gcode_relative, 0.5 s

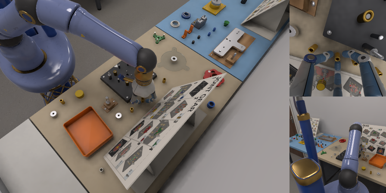R 538 342 874, -1 0 -100, -10 99 0, 27, tips 0 -21 146, 19 11 146, -19 10 147. Base. Camera 810 146 1517, -38 29 -88, 56 83 3

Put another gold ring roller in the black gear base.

G91 G1 X0.4 Y-0.3 Z-0.2 A0.0 B0.0 C0.0 S9.7
M100 (thumb) 0.0 7.1 0.1
M100 (index) -7.1 -4.2 -0.3
M100 (middle) 5.1 -3.6 0.1
